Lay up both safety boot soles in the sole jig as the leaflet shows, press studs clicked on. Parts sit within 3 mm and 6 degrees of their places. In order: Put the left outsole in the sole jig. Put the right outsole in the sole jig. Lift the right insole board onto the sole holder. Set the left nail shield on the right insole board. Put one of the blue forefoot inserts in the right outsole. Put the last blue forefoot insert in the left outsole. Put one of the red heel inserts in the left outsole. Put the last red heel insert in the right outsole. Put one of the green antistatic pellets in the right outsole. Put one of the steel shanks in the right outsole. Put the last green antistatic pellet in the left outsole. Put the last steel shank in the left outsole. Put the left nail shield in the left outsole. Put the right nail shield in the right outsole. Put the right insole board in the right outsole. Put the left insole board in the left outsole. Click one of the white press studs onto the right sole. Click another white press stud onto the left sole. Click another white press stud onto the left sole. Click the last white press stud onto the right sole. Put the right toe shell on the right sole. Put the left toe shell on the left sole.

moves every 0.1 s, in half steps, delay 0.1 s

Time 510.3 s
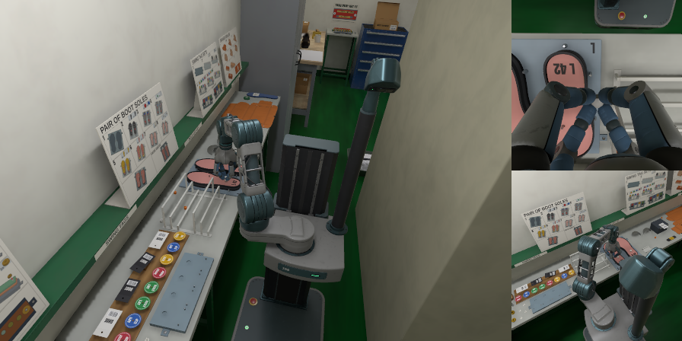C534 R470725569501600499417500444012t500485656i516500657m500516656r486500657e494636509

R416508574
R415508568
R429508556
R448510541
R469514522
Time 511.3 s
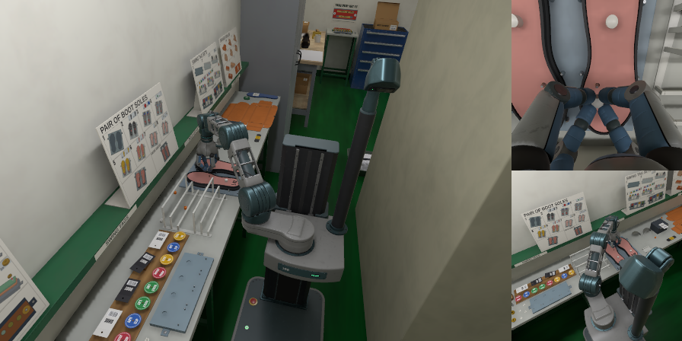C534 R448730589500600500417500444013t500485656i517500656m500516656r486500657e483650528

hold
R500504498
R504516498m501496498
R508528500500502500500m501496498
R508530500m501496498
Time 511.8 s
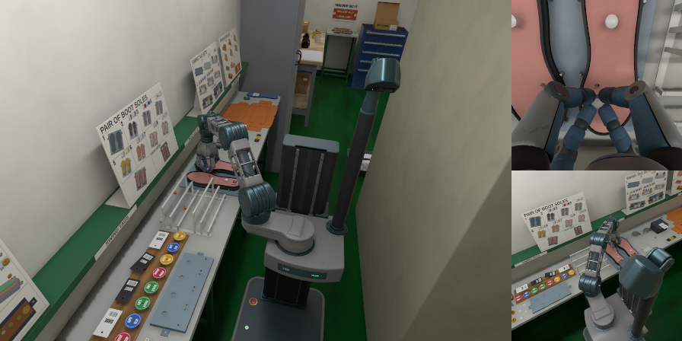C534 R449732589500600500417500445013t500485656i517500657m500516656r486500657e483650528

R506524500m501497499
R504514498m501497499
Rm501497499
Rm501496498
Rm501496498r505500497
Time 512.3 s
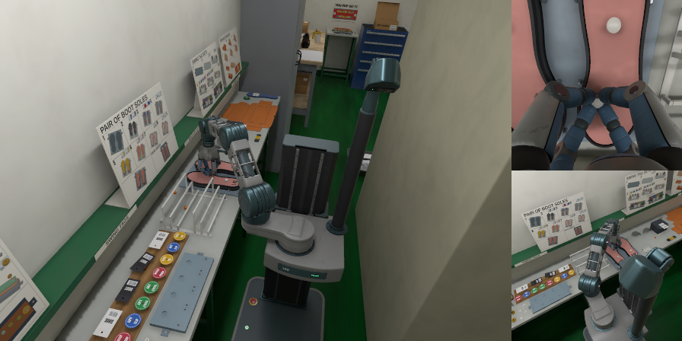C534 R450736589500600500416500445013t500485656i517500657m500516657r486500657e483651528

Ri494500497m501496498
R500504500t500506497i489500494m502491496r512500494
R500508500t500510495i482500490m502484492r519500490
R500512500t500511494i481500489m502482490r520500488
R500512500m502483490
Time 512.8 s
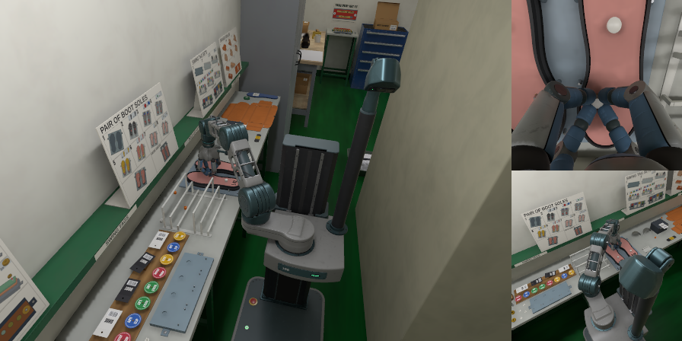C534 R450738589500600500416500445011t500485656i516500656m500515656r487500656e483652528

R500512500500498500500i481500489m502483491
R500510500t500511494i479500488m502482490r521500488
Rt500513493i477500486m502479488r523500485
Rt500512494i479500487m502481489r522500487
Rt500510495i481500489m502483491r519500489
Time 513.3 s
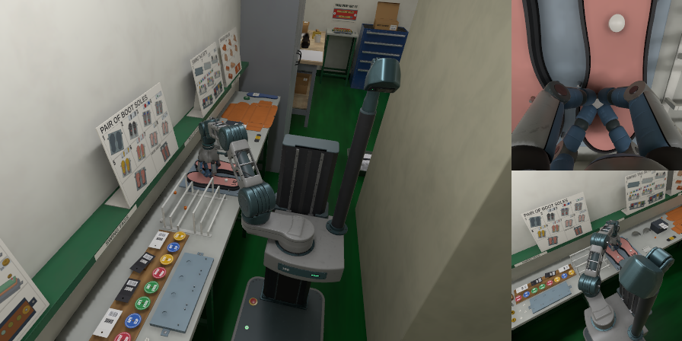C534 R450740589500600500417500444010t500486656i516500656m500515656r487500656e483652529

Rm502483491
Rt500508496i485500492m502487493r515500492
Rt500503499i495500498m501496498r505500498
Rt500499500i501500500m500501500r499500500
Rt500497500i503500500m500503500r497500500
Rt500496500i504500500m500504500r496500500
hold
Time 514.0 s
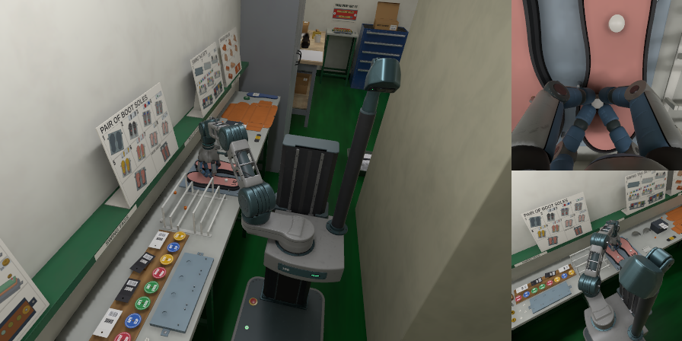C534 R450740589500600500417500444016t500483656i518500657m500517657r484500657e483652529

Ri501500500r496500500
Rt500498500i501500500m500502500r496500500
Rr497500500
R502492500
R502482500t500498501
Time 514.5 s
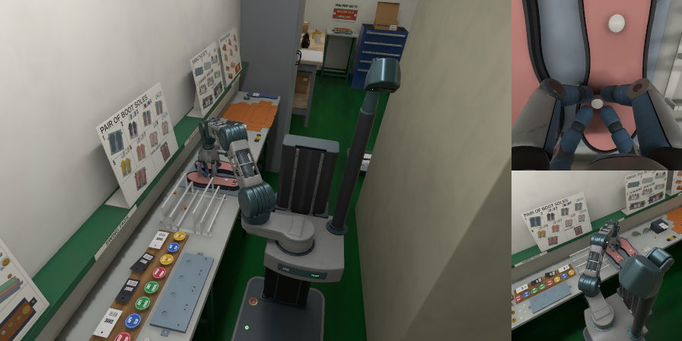C534 R450739589500600500417500444022t500480656i521500657m500521657r479500657e483652529

R502476500i501500500
R500478500i501500501m500501501r499500500
R500488500t500499501i501500501
R500496500i501500501
Ri501500500
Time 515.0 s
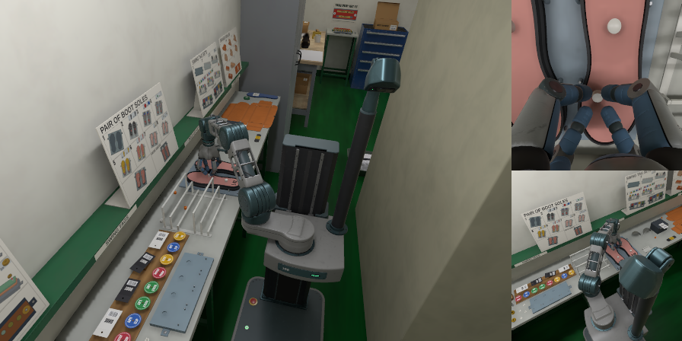C534 R450735589500600500417500444026t500478658i522500657m500522658r478500657e483651528

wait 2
Rt500506500i495500500m500495500r504500500
hold
Rt500506500m500495500r504500500
Rt500506500i495500500m500495500r504500500
Rt500506500i495500500m500495500r504500500
Rt500506500i495500500m500495500r504500501
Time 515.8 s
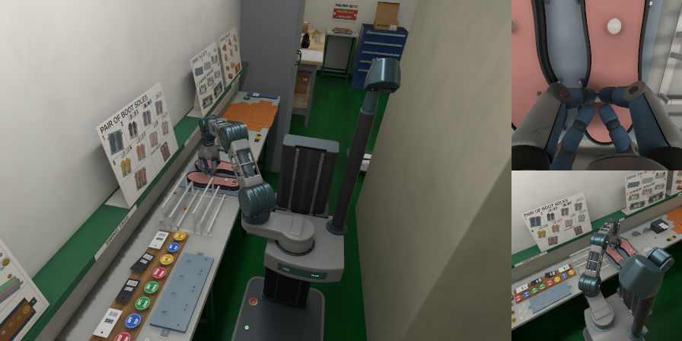C534 R450735589500600500417500444009t500487658i515500658m500515658r483500657e483651528

Rt500506500i495500500m500495500r504500501
Rt500505499i495500500m500495500r505500500
Ri494500500m500494500r506500500
Rt500504499i493500499m500494499r507500499
Rr508500499
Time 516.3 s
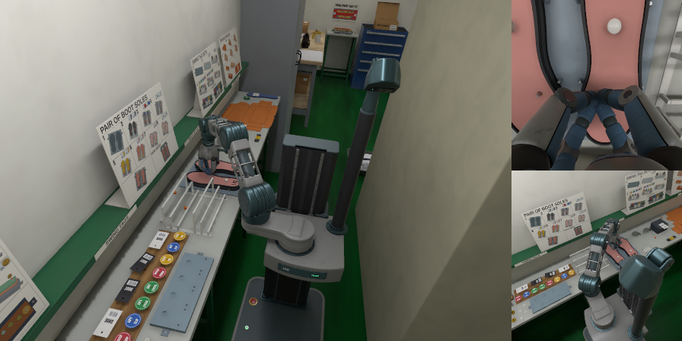C534 R450735589500600500417500444001t500491659i512500660m500510659r487500659e483651528

Rt500506497i492500496m500493496r508500496
Rt500507497i491500496m500492496
Rt500506497
Rt500507496i490500495m500491496r509500495
Rt500506496i491500495m500492496r508500496
Rt500506497
Rm500492496r508500496
R500504500
R500508500t500505497i492500496
R500512500
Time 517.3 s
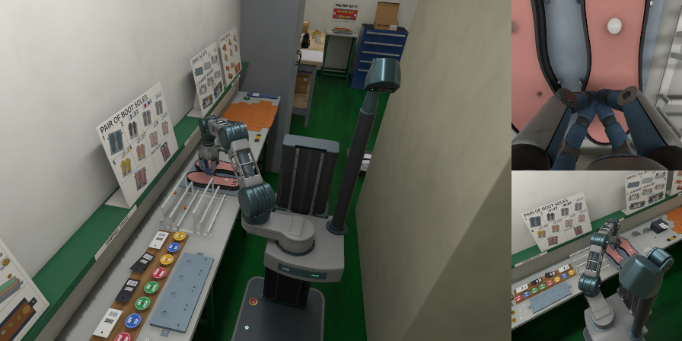C534 R450736589500600500417500444000t500491659i512500659m500510659r488500659e483651528

R500512500
R500512498
R500516498500502500500t500512493i482500489m500482490r518500490
R500520500t500517490i474500484m500475484r525500484
R502524500t500514493i480500489m500481489r519500489
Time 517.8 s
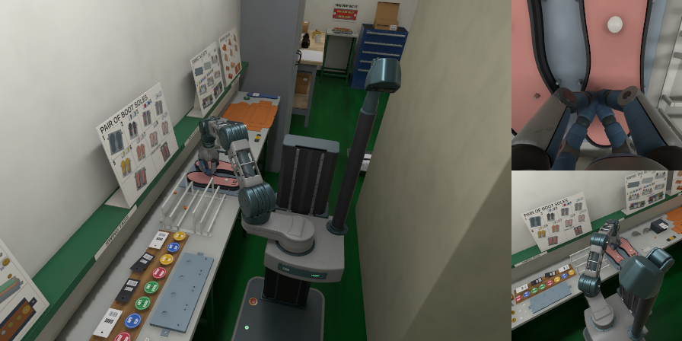C534 R450737589500600500416500445000t500492658i511500659m500509658r489500658e483651528

R502522500t500511494i483500491m500485491r516500491
R502518500t500512494i482500491m500484491r517500491
R502514500t500513493i481500489m500482490r518500490
R502510500t500514493i479500489m500481490r520500489
R502506500t500515492i478500487m500479488r521500488
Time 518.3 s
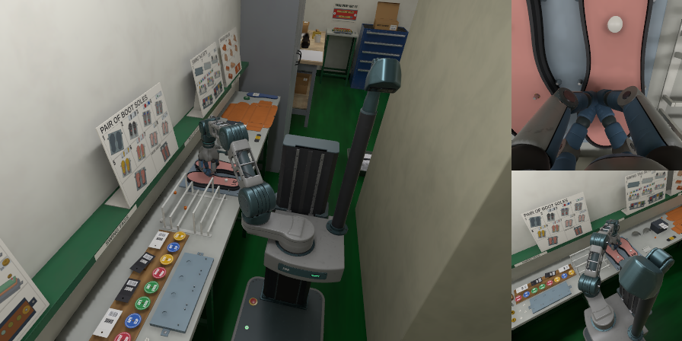C534 R450737589500600500417500445000t500492658i511500659m500509658r489500659e483651528

R502504500i477500486m500478487r522500487
Rt500516491i476500486m500477486r523500486
Rt500517490i474500484m500476485r524500485
Rm500475484r525500484
Rt500518489i472500482m500474483r526500483
R502498500t500520488m500473482r527500482
R502484500i470500481m500472482r528500482
R502472500t500521487i469500479m500471480r529500480
R500466500m500470480r530500480
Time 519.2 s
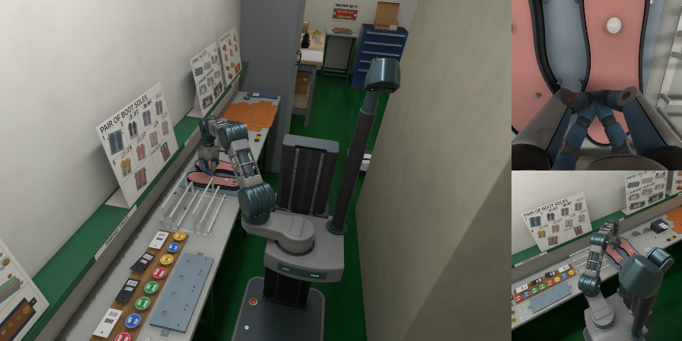C534 R450734589500600500416500445000t500493658i511500659m500508658r489500658e484650528

R498474500t500521486i468500477m500469478r531500478
R500488500t500522486i467500477r532500478
hold
hold
hold
Rt500519488i470500480m500472481r529500481
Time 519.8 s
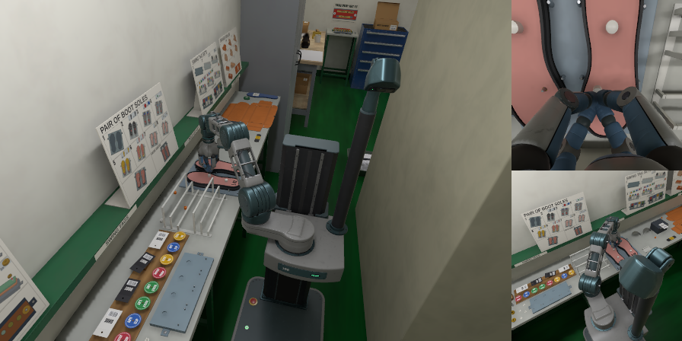C534 R450731589500600500416500445000t500491658i512500659m500509658r488500658e484649527

Rt500513492i479500487m500481488r520500488
Rt500507496i489500494m500490494r510500494
Rt500504497i493500496m500495496r506500496
Ri493500496
hold
Rt500504498m500494497r507500497
Rt500487499i500500499m500502500r501500500
Ri499500499m500501500
Rt500472507r502500499
Rt500465508i498500499
Rt500464505
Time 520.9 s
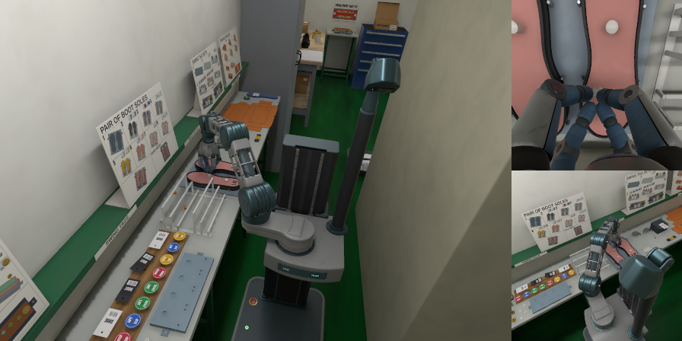C534 R450731589500600500416500445023t500469662i513500659m500511658r487500659e484649527

Rt500463500r502500499
Rt500464495i498500499m500498499
Rt500465492i497500499r503500499
Rt500466487
Rt500467483
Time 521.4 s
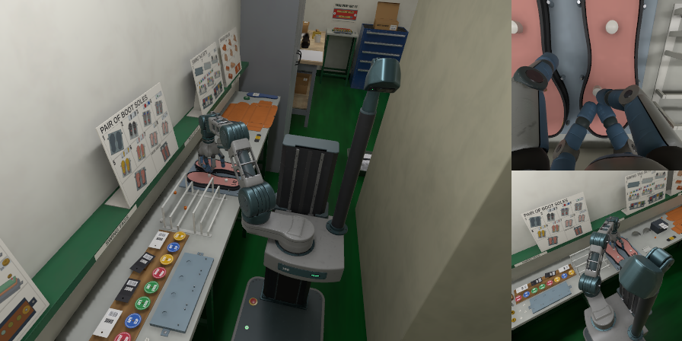C534 R450731589500600500416500445082t500410659i512500658m500511658r488500658e484649527

Rt500472481
Rt500480484
hold
R498498496500498500500
R489492481500494500500t500496497
